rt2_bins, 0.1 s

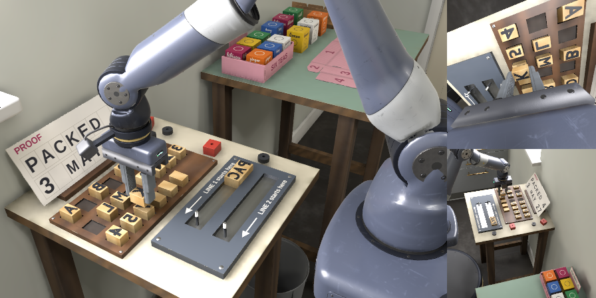R 501 176 62, 0 1 -100, 100 -1 0, 33. Base. Camera 37 655 607, 42 -71 -57, -86 -50 -1

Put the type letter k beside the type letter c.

0 116 112 128 128 128 128 197 128 128 128
